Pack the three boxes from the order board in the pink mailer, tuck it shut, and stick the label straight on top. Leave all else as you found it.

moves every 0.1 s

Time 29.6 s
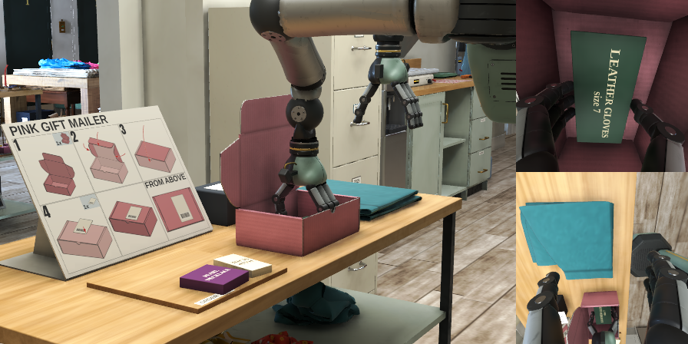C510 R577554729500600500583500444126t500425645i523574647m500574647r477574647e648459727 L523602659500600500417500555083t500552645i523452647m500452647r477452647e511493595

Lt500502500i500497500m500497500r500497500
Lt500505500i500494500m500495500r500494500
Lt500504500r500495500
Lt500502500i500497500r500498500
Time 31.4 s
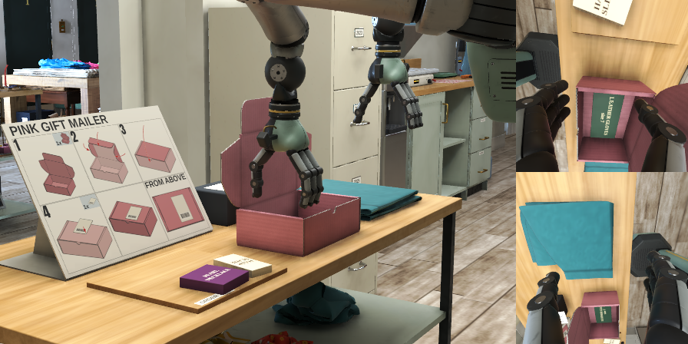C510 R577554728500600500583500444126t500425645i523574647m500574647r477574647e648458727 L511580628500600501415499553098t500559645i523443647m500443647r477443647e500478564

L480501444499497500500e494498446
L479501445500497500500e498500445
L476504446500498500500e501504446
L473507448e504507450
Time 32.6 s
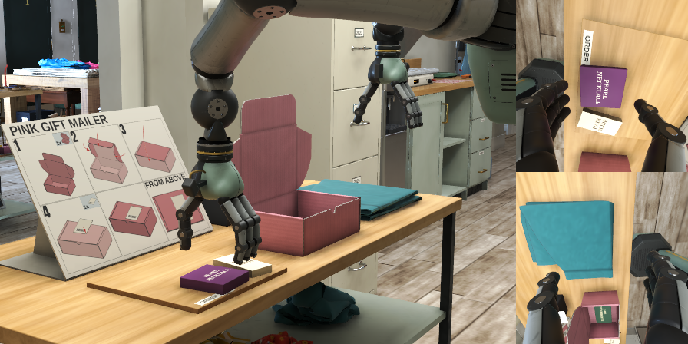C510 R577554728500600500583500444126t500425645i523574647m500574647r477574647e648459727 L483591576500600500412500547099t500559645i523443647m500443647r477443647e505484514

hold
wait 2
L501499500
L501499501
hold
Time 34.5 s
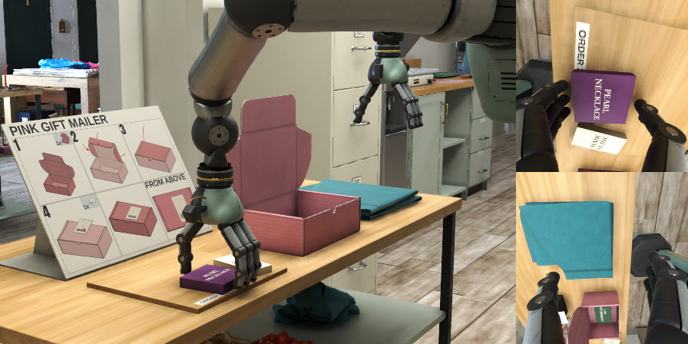C510 R577554728500600500583500444126t500425645i523574647m500574647r477574647e647459727 L482601576500600500412500547099t500559645i523443647m500443647r477443647e504490516

Lt500496500i500501500m500501500r500501500
Lt500492500i500505500m500505500r500505500
Lt500490500i500508500m500508500r500508500
Lt500490500i500510500m500511500r500511500
Li500510500m500510500r500510500
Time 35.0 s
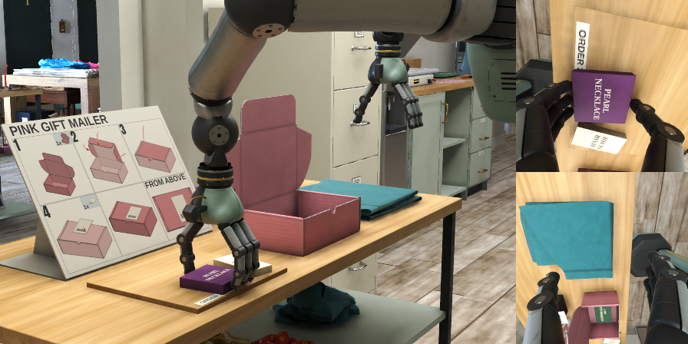C510 R577554728500600500583500444126t500425645i523574647m500574647r477574647e648458727 L482601576500600500412500547086t500552645i523448647m500448647r477448647e504490516

Lt500503500i500505500m500500499r500505500
Lt500497501i500502500m500502500r500502500
Lt500487500i500505500m500506500r500505500
Lt500477499i500508500m500511500r500508500
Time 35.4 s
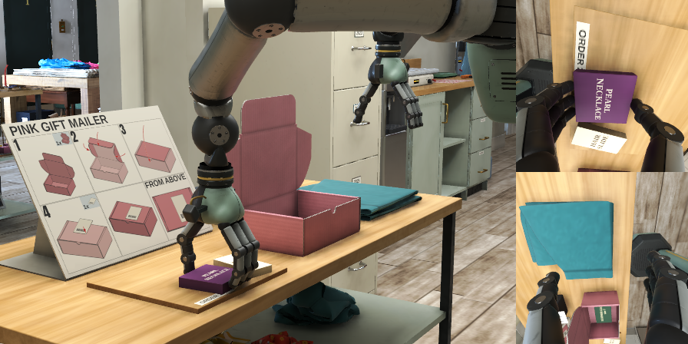C510 R577554728500600500583500444126t500425645i523574647m500574647r477574647e648458727 L483601576500600500412500547083t500552645i523452647m500452646r477453647e504490516

Lt500479499r500509500
Lt500477497i500514499m500515499r500514499
Lm500516499
hold
L501498500t500477498
L501490501
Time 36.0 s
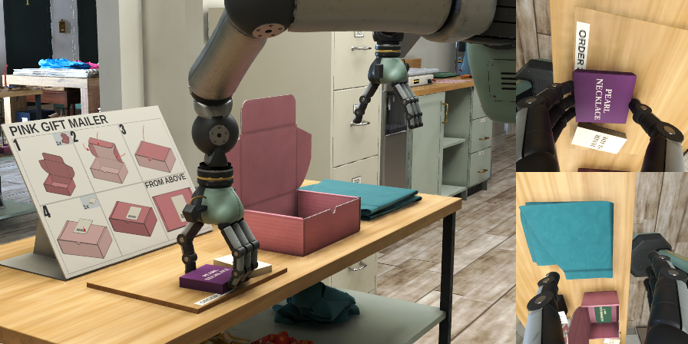C510 R577554728500600500583500444126t500425645i523574647m500574647r477574647e648458727 L483601576500600500412500547079t500550645i523453646m500454646r477454646e504490516

L503481504
L508475514500501500500
L513472526500502500500
L518472539500503500500
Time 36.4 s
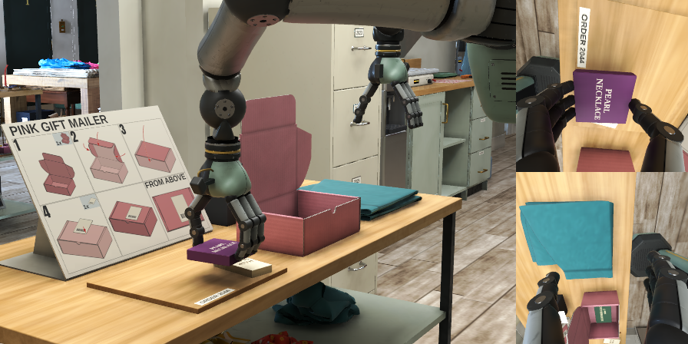C510 R577554728500600500583500444126t500425645i523574647m500574647r477574647e648458727 L486590584500600500413499549079t500550645i523453646m500454646r477454646e503487519

L522475548500503500500e489486541
L524478553500503500500
L525481554500503500500
L528487553500503500500
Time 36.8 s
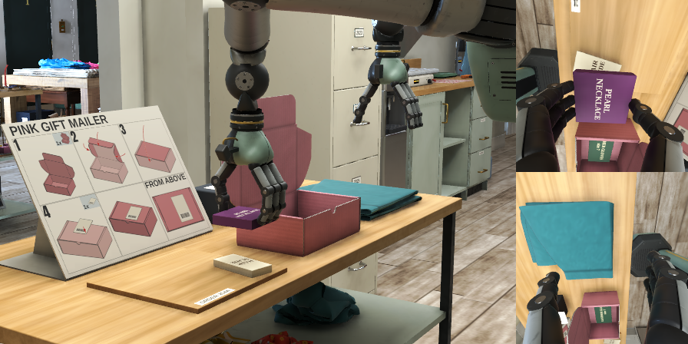C510 R577554728500600500583500444126t500425645i523574647m500574647r477574647e647458727 L496581609499600500415499553079t500550645i523453646m500454646r477454646e499481537

L530491553500502500500e500486560
L531495553e504486561
L530497554500501500500e508495561
L531499554e511502559
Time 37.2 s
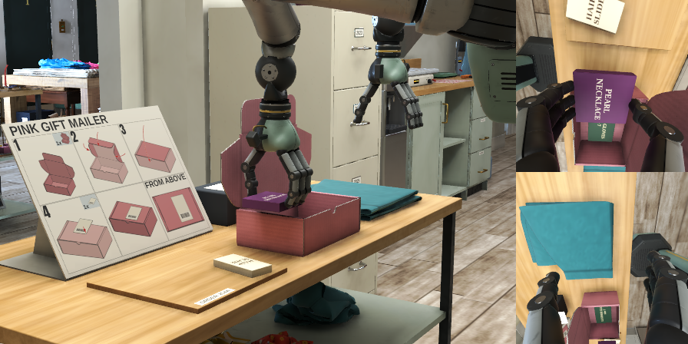C510 R577554728500600500583500444126t500425645i523574647m500574647r477574647e648459727 L509579633500600500416500555079t500550645i523453646m500454646r477454646e500477563

L532498554e515503558
L531498553e519505556
L530499550501501500500e522505552
L527501544
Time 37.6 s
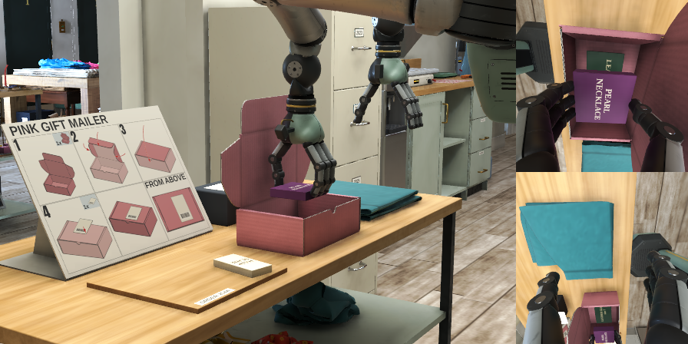C510 R577554729500600500583500444126t500425645i523574647m500574647r477574647e648459727 L523579657500600500417500555079t500550645i523453646m500454646r477454646e508479588

L524501538e524501540
L518503527e522497532
L511503517e516496521
L505501506e507499509
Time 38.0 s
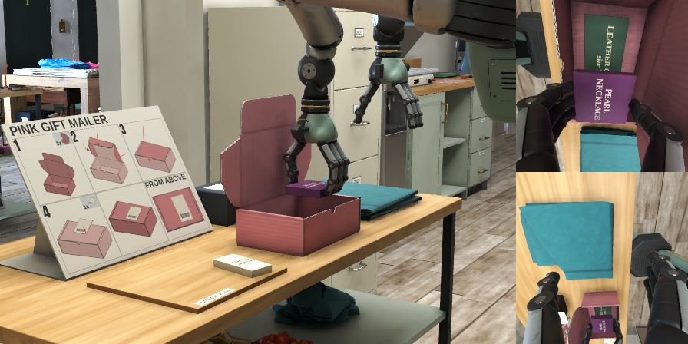C510 R577554729500600500583500444126t500425645i523574647m500574647r477574647e648458727 L530581669500600500417500556079t500550645i523453646m500454646r477454646e517478601

Le502503503
L500499498
hold
hold
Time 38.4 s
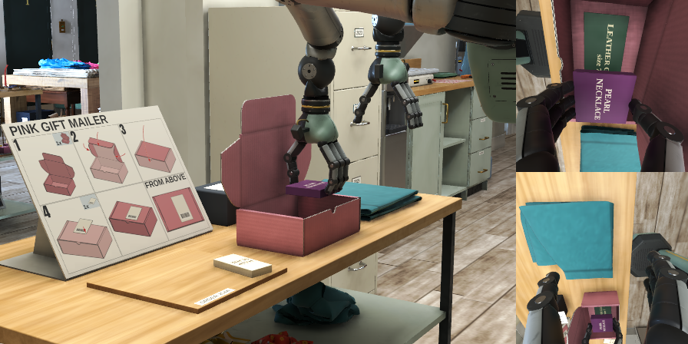C510 R577554728500600500583500444126t500425645i523574647m500574647r477574647e647458727 L530581669500600500417500556079t500550645i523453646m500454646r477454646e517478602

hold
hold
L500500497
hold
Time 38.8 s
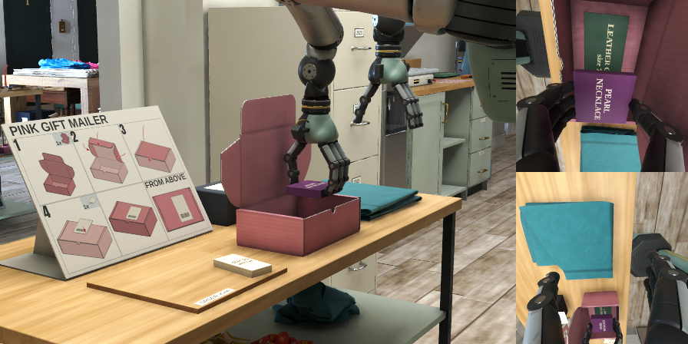C510 R577554729500600500583500444126t500425645i523574647m500574647r477574647e648458727 L530581668500600500417500556079t500550645i523453646m500454646r477454646e517478601

hold
hold
L501506498
L501515497
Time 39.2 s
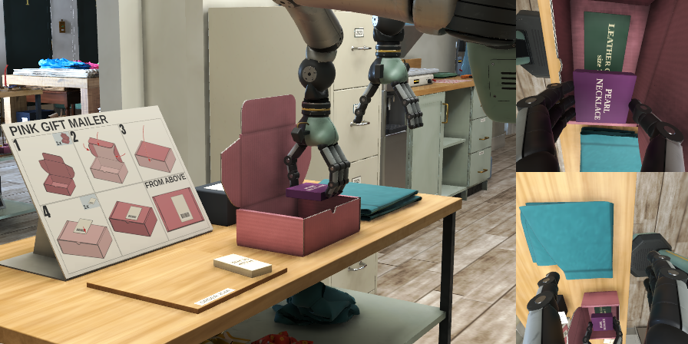C510 R577554729500600500583500444126t500425645i523574647m500574647r477574647e648458727 L530583668500600500417500556079t500550645i523453646m500454646r477454646e516479601

L501521497
L502523498
L502523498
L501519498
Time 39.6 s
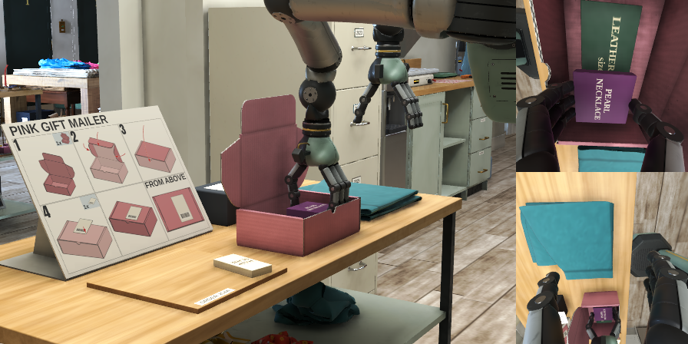C510 R577554729500600500583500444126t500425645i523574647m500574647r477574647e648458727 L530594667500600500417500555079t500550645i523453646m500454646r477454646e517485603

L501513499
L501509499t500482499i500509500m500511500r500510500
Lt500494500i500503500m500504500r500503500
L500500498t500501500i500499500m500499500r500499500
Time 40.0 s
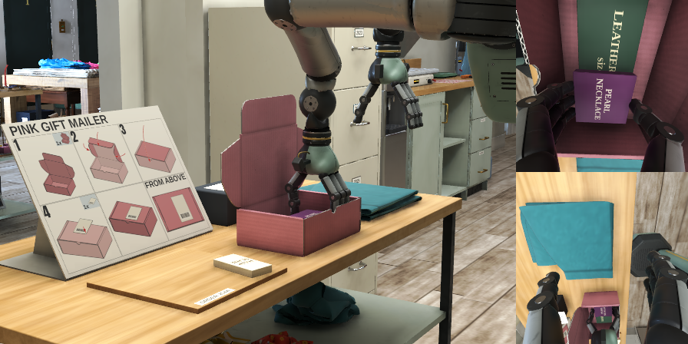C510 R577554729500600500583500444126t500425645i523574647m500574647r477574647e648458727 L530597668500600500417500556080t500551645i523453647m500453646r477453646e517488604

hold
Li500499500m500499500r500499500
Lt500499500i500499500m500499500r500499500
Lt500502500i500497500m500497500r500497500
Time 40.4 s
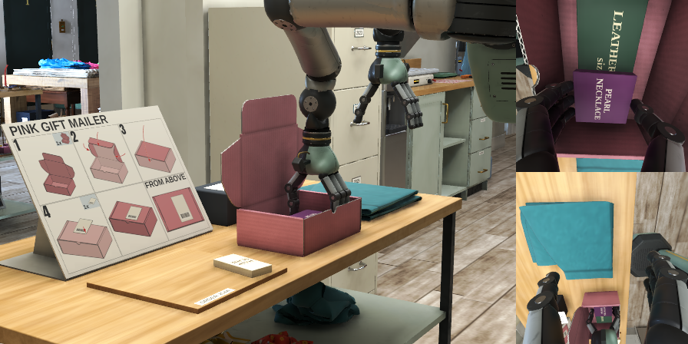C510 R577554729500600500583500444126t500425645i523574647m500574647r477574647e648458727 L530597667500600500417500556083t500552645i523451647m500451646r477451646e517488604

Lt500505500i500494500m500494500r500494500
Li500494500m500494500r500495500
Lt500502500r500497500
Li500497500
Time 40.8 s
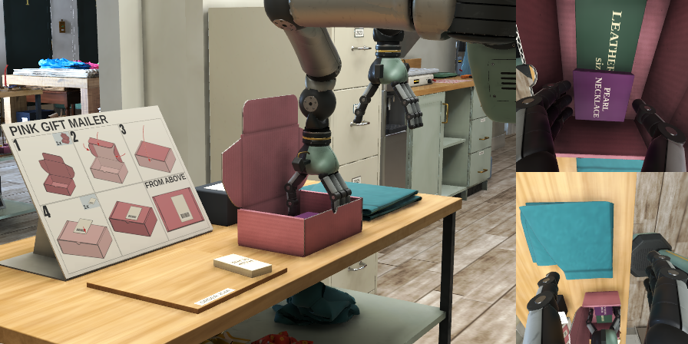C510 R577554729500600500583500444126t500425645i523574647m500574647r477574647e648458727 L530597667500600500417500556092t500555645i523446647m500446647r477447647e517488604

Lt500499500
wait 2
Lm500501500
hold
Li500500499
L501497498
L500486497
L498474495500499500500t500498500i500501500m500502500r500502500
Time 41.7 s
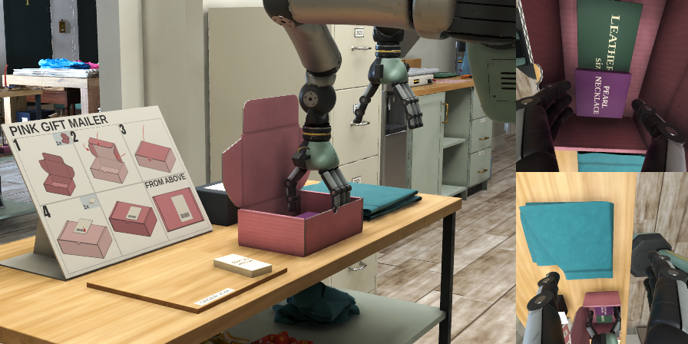C510 R577554729500600500583500444126t500425645i523574647m500574647r477574647e648458727 L530593667500600500417500555091t500555645i523446646m500447646r477447647e516487603

L494466487500497500500t500495500i500505500m500506500r500505500
L488464477500493500500t500492500i500509500m500509500r500509500
L482473464500487500500t500489500i500511500m500511500r500511500
L477484453500480500500t500491500i500506500m500505500r500505500e478490458
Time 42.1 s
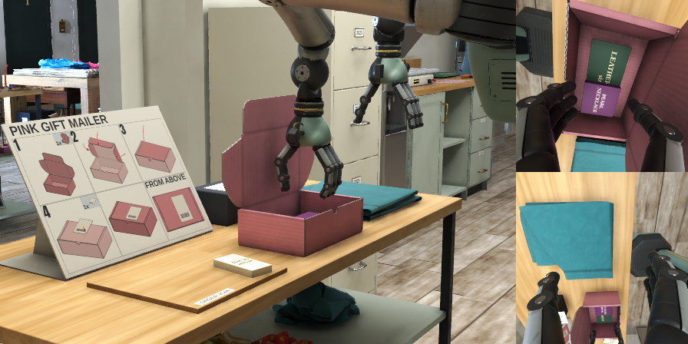C510 R577554729500600500583500444126t500425645i523574647m500574647r477574647e648458727 L524581655499600500409499542073t500547645i523456646m500456646r477456646e510479591

L475493447500475500500t500493500i500506500m500505500r500505500e478494452
L474498444500473499500t500503500i500502500m500502500r500502500
L473499443500472499500t500496500i500506500m500506500r500506500
L473500443500471500500t500502500i500502500m500502500r500502500
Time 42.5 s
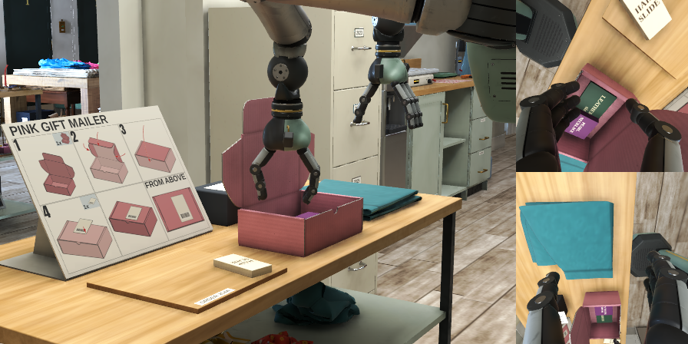C510 R577554728500600500583500444126t500425645i523574647m500574647r477574647e648458727 L512580631500600500400500501066t500544645i523460646m500460646r477460647e501478567

L474501445500471500500t500498500
L475502446500471499500t500498500m500499500
L477506452500470500500e499506453
L479511461500470500500e501508464
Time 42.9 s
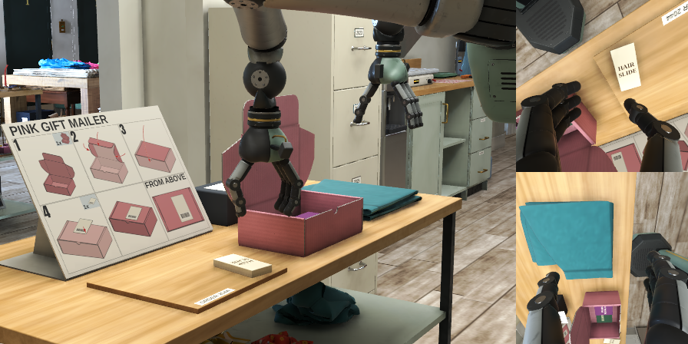C510 R577554728500600500583500444126t500425645i523574647m500574647r477574647e648459727 L501582608499600500410500457065t500543645i523461646m500460646r477460647e498481543

L481516469500471500500e501512471
L484520475500475500500e501513479
L487519481500483500500
L492514486500491500500
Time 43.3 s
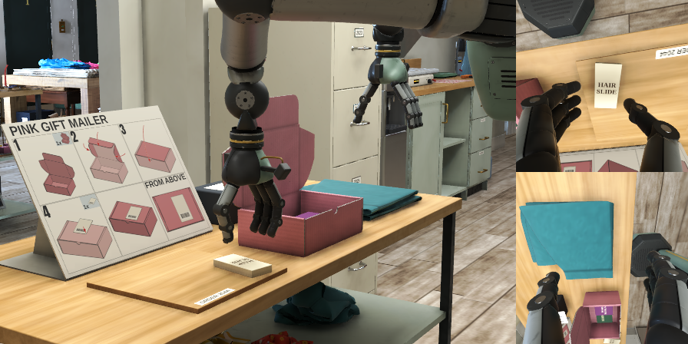C510 R577554728500600500583500444126t500425645i523574647m500574647r477574647e647458727 L494590598500600500428500430064t500542645i523461646m500460646r477460647e499486532

L496507492500496500500
hold
hold
hold
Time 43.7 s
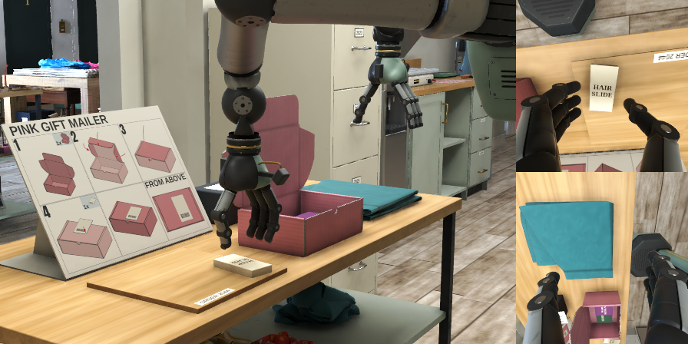C510 R577554728500600500583500444126t500425645i523574647m500574647r477574647e647458727 L494591597500600500430500429064t500542645i523461646m500460646r477460647e499487531

hold
hold
L501500500
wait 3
L500504500
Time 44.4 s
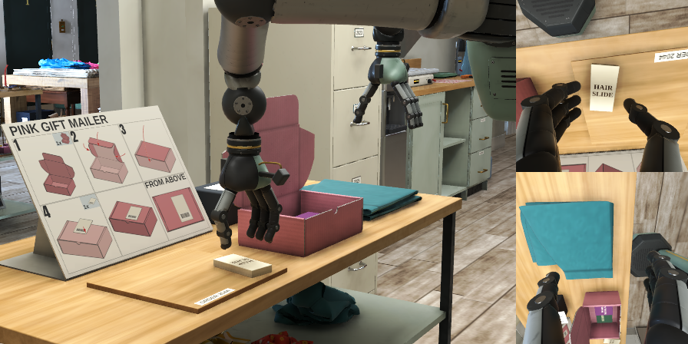C510 R577554728500600500583500444126t500425645i523574647m500574647r477574647e647458727 L494592597500600500430500429064t500542645i523461646m500460646r477460647e499487531

L500511499
L500516499
L500518499
L500517499501501500500
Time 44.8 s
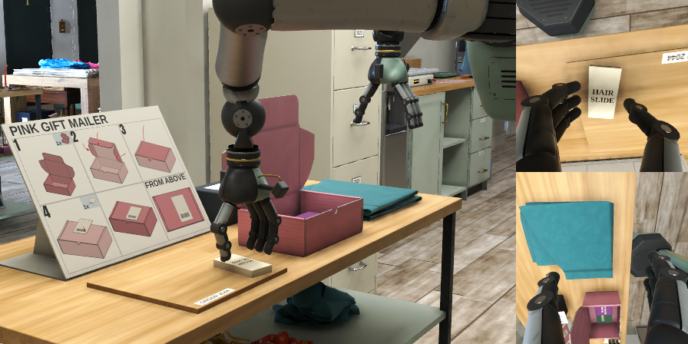C510 R577554728500600500583500444126t500425645i523574647m500574647r477574647e647458727 L493598597500600499430500429064t500542645i523461646m500460646r477460647e499490533

L500513500
L500506499
L501502499
hold
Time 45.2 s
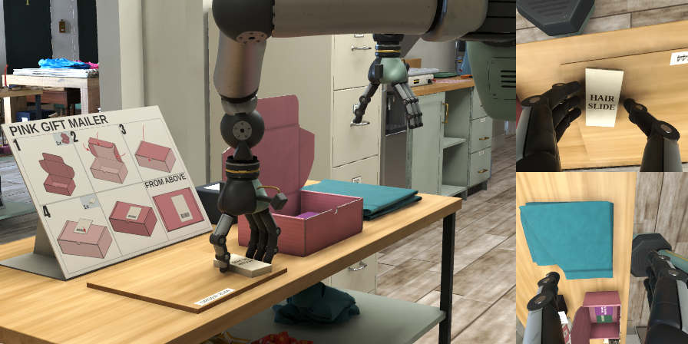C510 R577554728500600500583500444126t500425645i523574647m500574647r477574647e647458727 L493602596500600500429500429064t500542645i523461646m500460646r477460647e499493533

L501499500t500498500i500502500m500502500r500502500
Lt500495500i500505500m500505500r500505500
Lt500492500i500509500m500509500r500509500
Lt500489500i500511500m500511500r500511500
